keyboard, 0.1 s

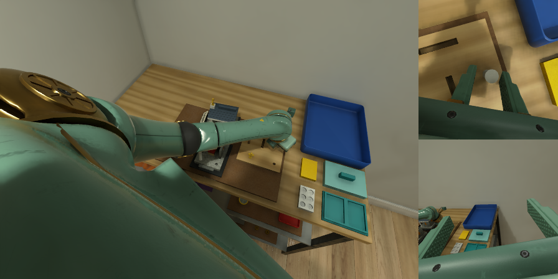R 560 195 -177, 14 7 99, 99 -9 -13, 110. L 279 620 420, 36 89 30, 63 1 -78, 35. Base. Head 46 55. Camera 669, 0 82 58, 100 0 0

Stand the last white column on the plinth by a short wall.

L> x35
